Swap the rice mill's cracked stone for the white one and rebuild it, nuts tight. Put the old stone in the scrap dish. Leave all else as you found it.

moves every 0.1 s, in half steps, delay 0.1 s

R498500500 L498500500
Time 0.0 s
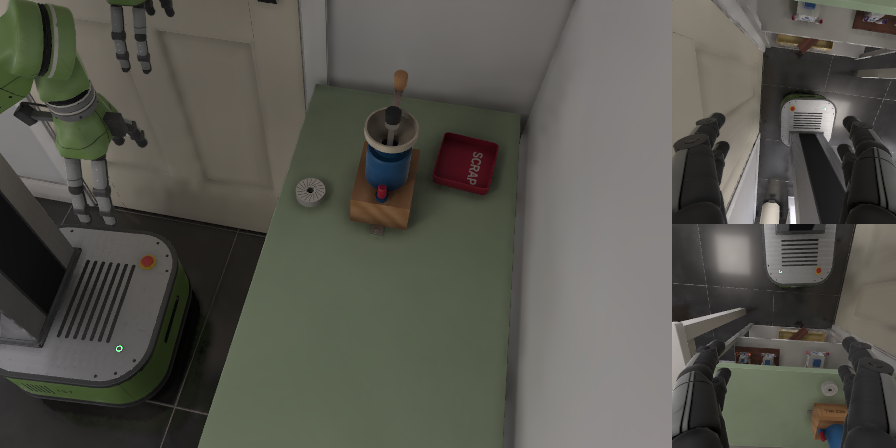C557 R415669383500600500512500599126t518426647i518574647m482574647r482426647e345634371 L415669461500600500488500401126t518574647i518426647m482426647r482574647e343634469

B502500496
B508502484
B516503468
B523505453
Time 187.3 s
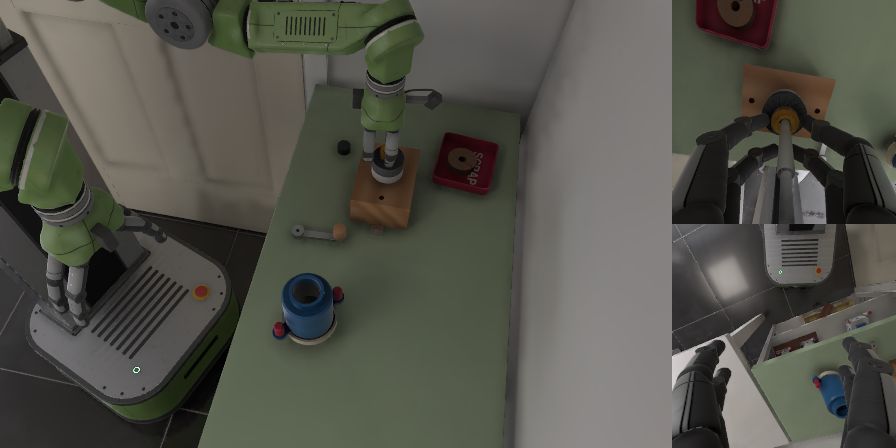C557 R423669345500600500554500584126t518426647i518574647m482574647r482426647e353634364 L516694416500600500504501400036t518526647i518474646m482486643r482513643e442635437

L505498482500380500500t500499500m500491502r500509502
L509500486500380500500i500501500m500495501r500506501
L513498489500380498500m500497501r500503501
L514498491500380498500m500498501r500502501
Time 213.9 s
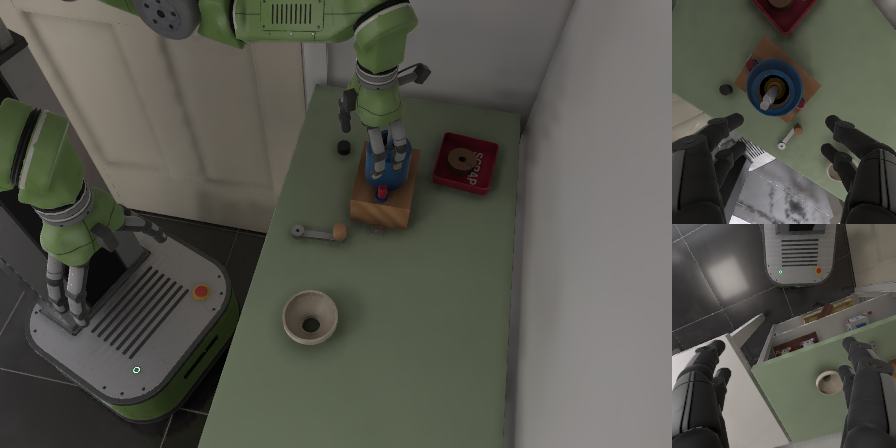C557 R423669345500600500554500584126t518426647i518574647m482574647r482426647e353635364 L510682406499600501540501408092t519554647i518446647m482446647r482554646e440628434

L427544425498524500500
L436546419498524502500
L444546413498526502500
L454546408498526500500
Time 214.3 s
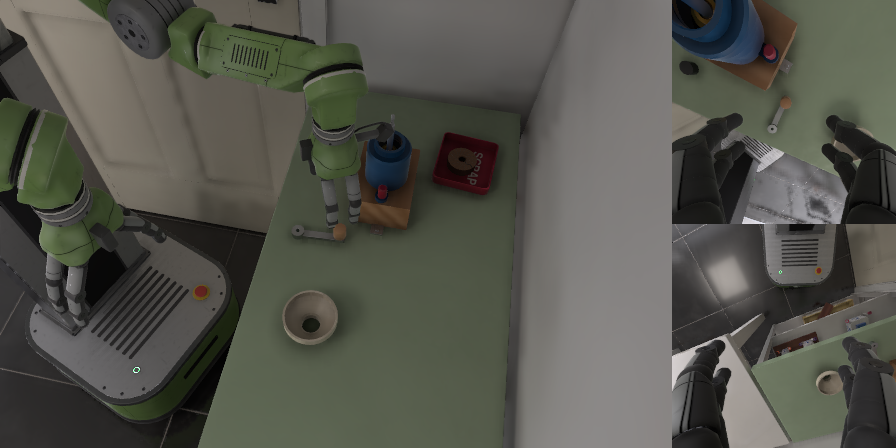C557 R422669345500600500554500584126t518426647i518574647m482574647r482426647e353635364 L495692389499600501523501403093t519555647i518446647m482445647r482554646e431634431

L462546404498524498500
L472544401498524498500
L483542397498524500500
L489540399498522500500
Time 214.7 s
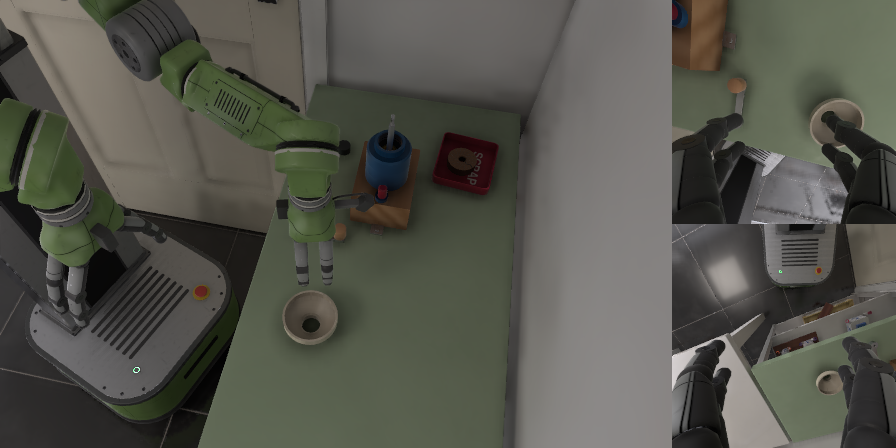C557 R422669344500600500554500584126t518426647i518574647m482574647r482426647e353635364 L488702368500600501504501400093t519555647i518446647m482445647r482554646e431637422

L490538405498522500500
L493528428496518498500
L496516454496510498500
L497508478
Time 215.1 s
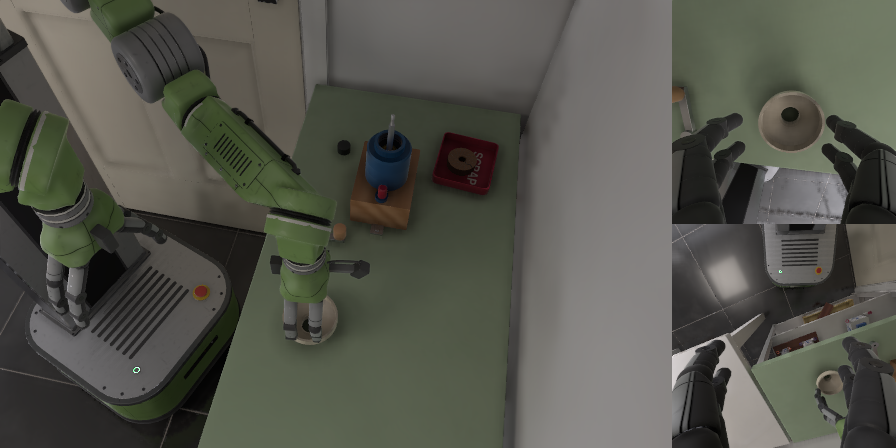C557 R423669344500600500554500584126t518426647i518574647m482574647r482426647e353635364 L486710350500600501490501401093t519555647i518446647m482445647r482554646e437634408

L500500494498502500500
hold
hold
hold
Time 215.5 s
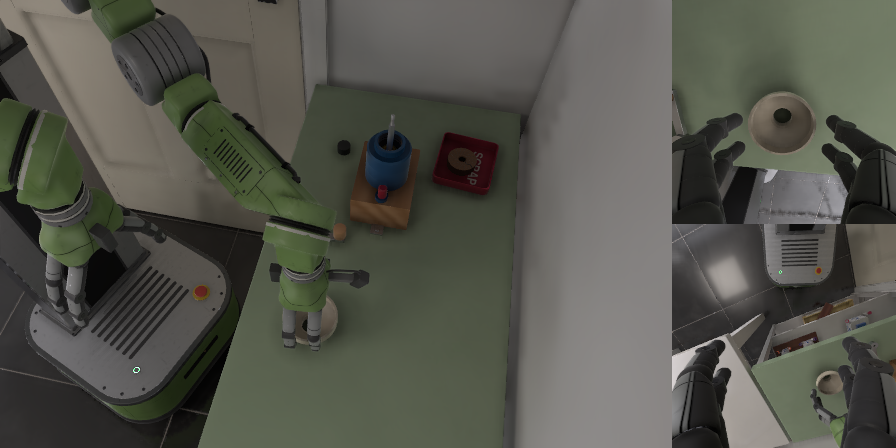C557 R422669344500600500554500584126t518426647i518574647m482574647r482426647e353635364 L486710348500600500488500401093t519555647i518446647m482445647r482554646e438633406

hold
L498498502
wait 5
L500500502
hold
L500498504
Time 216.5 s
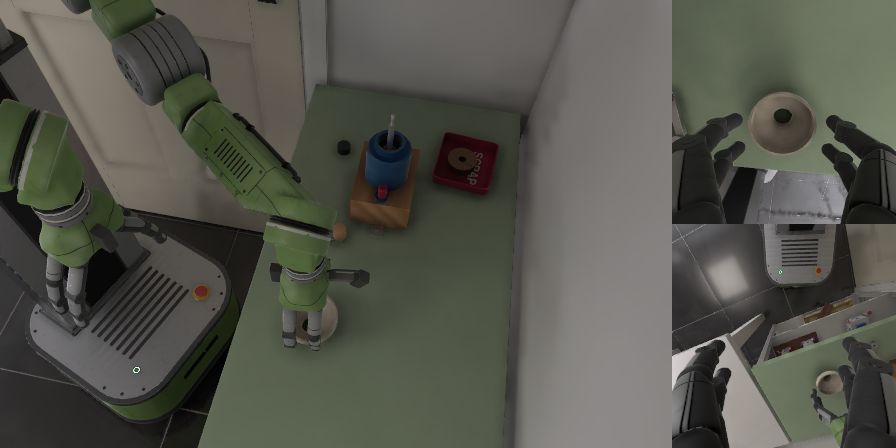C557 R422669344500600500554500584126t518426647i518574647m482574647r482426647e353635364 L486710348500600500488500401093t519555647i518446647m482445647r482554646e438633406

hold
L500498502
hold
L500508502
L498522504
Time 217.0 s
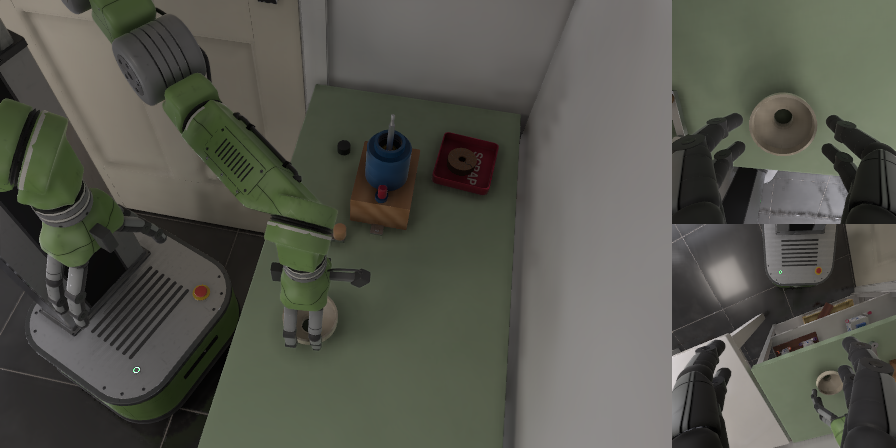C557 R422669344500600500554500584126t518426647i518574647m482574647r482426647e353635364 L487710348500600500488500401093t519555647i518446647m482445647r482554646e438633406

L498530504
L500528504500498498500t500496500i500502500m500501500r500498500
L500518502t500490500i500507500m500507500r500492500
Lt500487500i500512500m500512500r500487500
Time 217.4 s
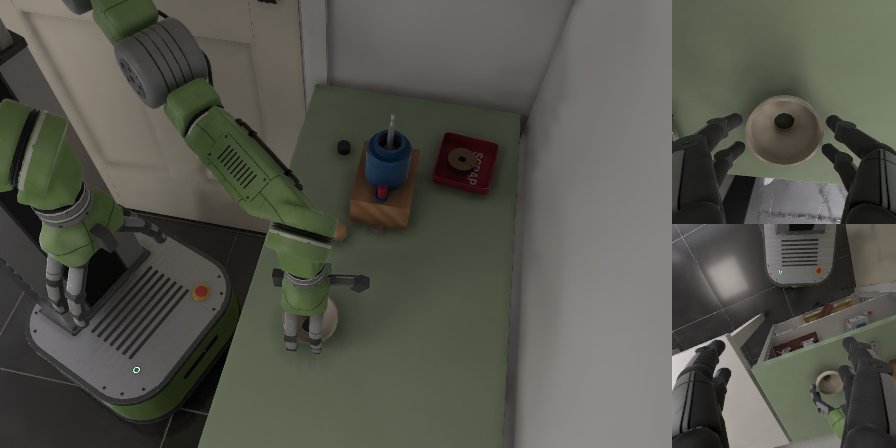C557 R422669344500600500554500584126t518426647i518574647m482574647r482426647e353635364 L487716348500600500489500401092t519554647i518446647m482445647r482554646e438634406

Lt500491500i500512500m500512500r500487500
Lt500504500i500502500m500502500r500498500
Lt500498500i500511500m500512500r500490500
Lt500490500i500520499m500521499r500480499
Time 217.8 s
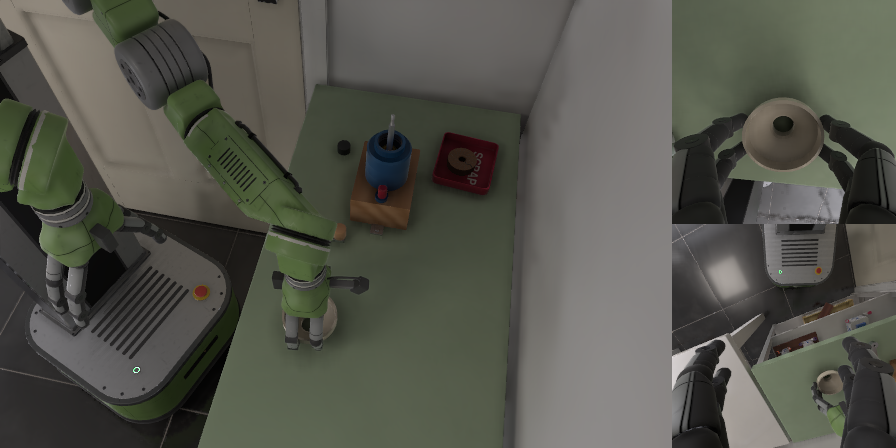C557 R422669344500600500554500584126t518426647i518574647m482574647r482426647e353635364 L487717348500600500489500401079t519547647i518453647m482451647r482547646e438635405

Lt500484499i500523498m500525498r500474497
Lm500523498
hold
Lt499486499
hold
L500486502
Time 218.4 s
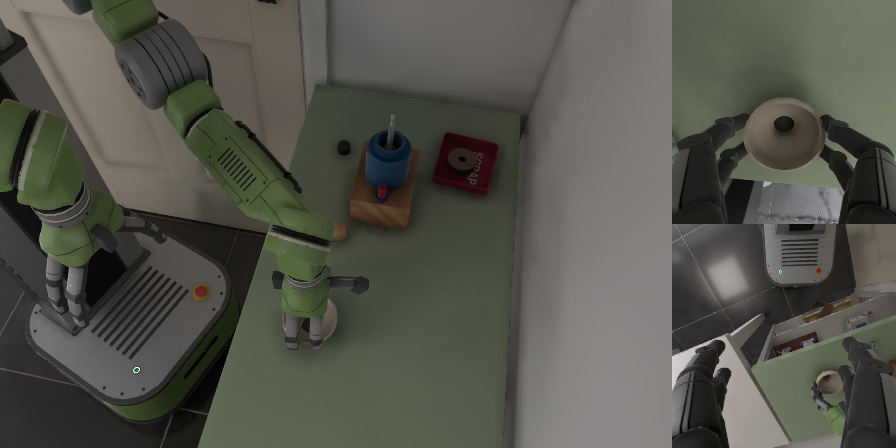C557 R422669344500600500554500584126t518426647i518574647m482574647r482426647e353635364 L487717348500600500489500401075t519546647i518455647m482453647r482546647e438635406

L500472502
L503462512500496500500
L509458524500492500500
L520450543500486500500
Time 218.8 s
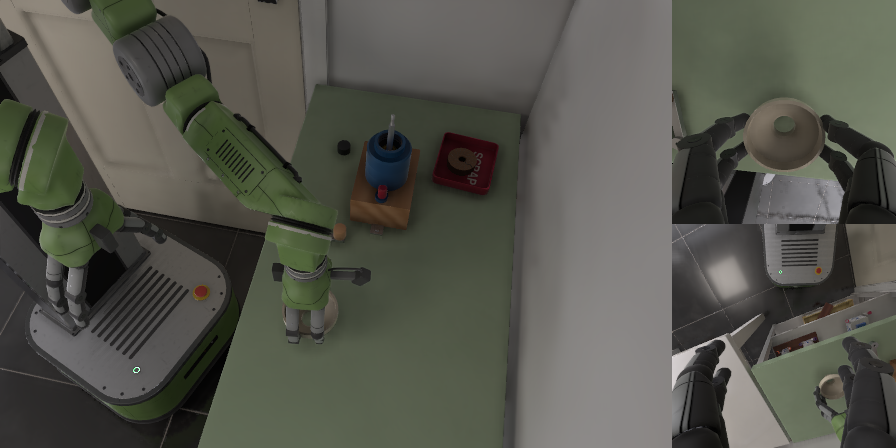C557 R422669344500600500554500584126t518426647i518574647m482574647r482426647e353635364 L487711350500600500491500400075t519546647i518455647m482453647r482546647e437634407

L529444559500478500500
L535438570500474500500
L535436572500474500500
L537434574502474502500
